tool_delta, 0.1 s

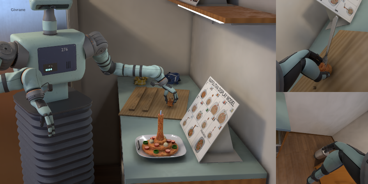R -336 536 1162, 0 100 0, 59 0 -81, 81, tips 13 -10 103, 18 89 104, 3 90 105. L 197 711 1929, -1 100 0, -96 -1 29, 22, tips 13 -21 104, 19 -57 105, 3 -56 105. Base. Camera 752, 0 32 95, 100 0 0

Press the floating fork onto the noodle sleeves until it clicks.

R500500500t500500500i500500500 L502500486500500500485t504469486i498523491m501511496 B500500500
